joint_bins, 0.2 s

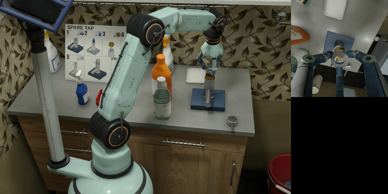R joints 33 21 82 10 66 58, 463 -278 197, 10 2 -99, -9 -100 -2, 39, tips 0 -27 146, 25 15 146, -24 14 146. Torso joints 236. Camera -781 -447 1069, 72 28 -64, 32 -94 -6

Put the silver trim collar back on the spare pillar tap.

126 133 124 123 132 132 45 128 128 128 128 128 128 128 128 128 128
